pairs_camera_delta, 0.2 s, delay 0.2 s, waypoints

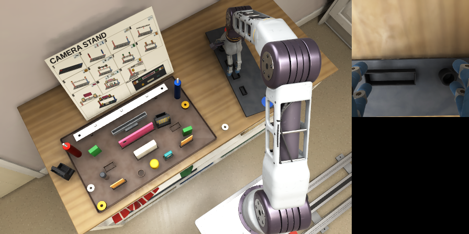R 213 -250 1196, -1 34 94, -35 -88 32, 125, tips 18 -71 147, 18 71 147, -18 71 147, -18 -71 147. Camera 1097, 0 -34 -94

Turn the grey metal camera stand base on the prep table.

position x=+1 y=+1 z=+4 rotation rx=+0.1 ry=-0.2 rz=-0.1 grip=-1 thumb thumb_x=+0 thumb_y=-1 thumb_z=+0 index index_x=+0 index_y=+0 index_z=+0 middle middle_x=+0 middle_y=+0 middle_z=+0 ring ring_x=+0 ring_y=+0 ring_z=+0
